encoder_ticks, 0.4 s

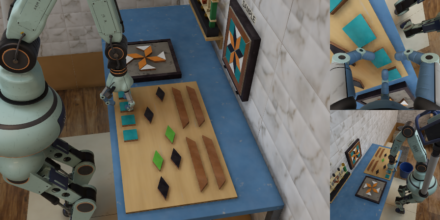R joints 3 18 142 3 11 -126, 276 -18 32, 0 0 -100, -50 87 0, 47, tips 0 -32 132, 27 16 132, -27 16 132. Torso joints 254. Base. Camera 249 -1085 1003, 13 71 -69, 99 -17 1
2088,2249,3665,2081,2175,610,47,0,-32,132,27,16,132,-27,16,132,254,0,0,2048

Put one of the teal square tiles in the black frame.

2088,2270,3663,2087,2156,604,58,0,-37,138,32,19,138,-32,19,138,254,0,0,2048
